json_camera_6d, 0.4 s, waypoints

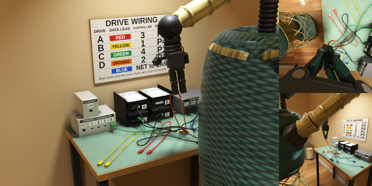R 147 -15 1249, 17 93 31, -11 -30 95, 3. Base. Camera 619, -3 -95 -30
{"arm": {"position": [0.147, -0.015, 1.249], "rotation": [-0.979, 0.198, -0.049, -0.107, -0.297, 0.949], "gripper": 0.003}, "base": [0.000, 0.000, 0.000]}

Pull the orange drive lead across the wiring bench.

{"arm": {"position": [0.146, -0.017, 1.248], "rotation": [-0.979, 0.196, -0.049, -0.106, -0.296, 0.949], "gripper": 0.000}, "base": [0.000, 0.000, 0.000]}
